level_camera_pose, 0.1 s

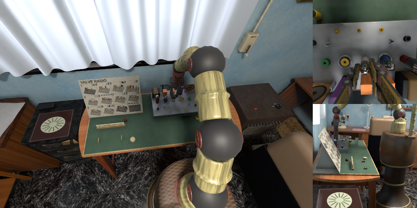R 141 829 668, 0 100 0, -99 0 -12, 25. Base. Camera 959, 0 82 58, 100 0 0
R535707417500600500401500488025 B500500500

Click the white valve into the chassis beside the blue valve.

R535711417500600500401500488017
